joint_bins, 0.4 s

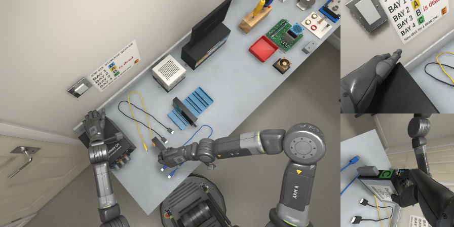R joints 126 32 -144 118 -39 -3 97, 455 -59 164, 58 13 -80, -18 98 3, 21, tips 16 32 124, 24 68 125, 7 68 125, -10 43 56, -22 42 51. L joints 61 11 -39 50 25 -45 27, 749 129 107, 30 -15 -94, -95 1 -31, 0, tips 65 -96 80, 23 -80 105, 5 -84 111, -13 -78 106, -32 -68 91. Torso joints 340. Base. Camera 420 -53 1069, 19 -12 -97, -54 -84 0

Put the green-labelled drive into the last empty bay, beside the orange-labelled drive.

121 59 130 118 170 84 132 17 128 128 128 128 128 128 128 128 128 128 128 128 128 128 128 128 128 128 129 128 127 128 0 128 128 128 128 128 128 128 128 128 128 128 128 128 128 128 127 128 128 128
